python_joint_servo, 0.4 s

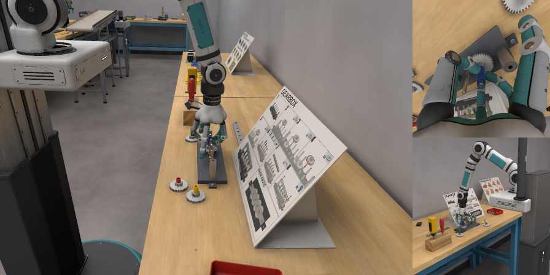R joints -12 50 111 1 19 10, 516 100 909, 0 0 -100, 100 3 0, 13, tips 0 -15 132, 93 -30 143, 9 12 133, -9 12 133, -93 -31 143. Torso joints 866. Base. Camera 481 -791 1372, 2 90 -44, 100 -1 3
arm.servo_j([-0.212, 0.870, 1.937, 0.012, 0.334, 0.170])
arm.gripper.move(0.013)
arm.move_thumb(0.000, -0.015, 0.132)
arm.move_index(0.093, -0.030, 0.143)
arm.move_middle(0.009, 0.012, 0.133)
arm.move_ring(-0.009, 0.012, 0.133)
arm.move_little(-0.093, -0.031, 0.143)
torso.move(0.866)
base.move(0.000, 0.000, 0.000)

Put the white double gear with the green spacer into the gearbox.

arm.servo_j([-0.225, 0.756, 1.988, 0.008, 0.396, 0.178])
arm.gripper.move(0.032)
arm.move_thumb(0.000, -0.024, 0.133)
arm.move_index(0.110, -0.036, 0.131)
arm.move_middle(0.014, 0.019, 0.133)
arm.move_ring(-0.014, 0.020, 0.133)
arm.move_little(-0.107, -0.035, 0.134)
